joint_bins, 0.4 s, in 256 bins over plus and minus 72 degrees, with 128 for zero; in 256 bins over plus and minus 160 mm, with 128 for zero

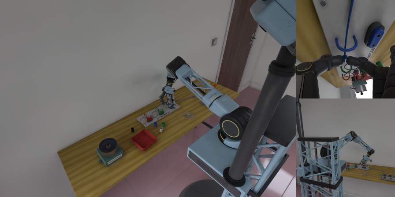R joints 4 73 -33 67 56 80 136, 789 -170 40, -17 49 -86, -97 5 22, 5, tips 0 -16 158, 30 111 168, 0 11 160, -30 110 167. Torso joints 587. Base. Camera -171 717 1051, 65 -48 -59, -62 -79 -5

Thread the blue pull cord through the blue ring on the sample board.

128 128 128 128 128 128 128 0 128 128 128 128 128 128 128 128 128 128 128 128 128 128 128 128
